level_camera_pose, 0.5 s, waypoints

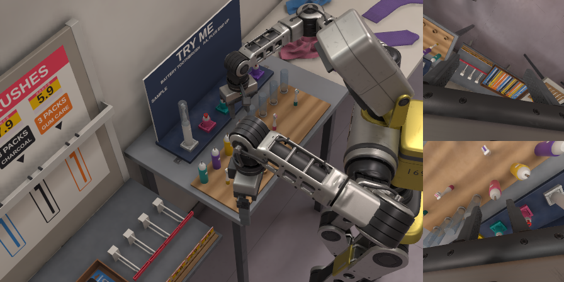R -17 1365 1230, 0 100 0, -88 0 -47, 43. L 6 1037 683, 0 100 0, -27 0 -96, 110. Base. Camera 1514, -6 77 63, 100 8 0
R496841558500600500412500453043 L501759421500600500473500404110 B500500500

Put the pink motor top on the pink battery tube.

R495843556500600500412500453043
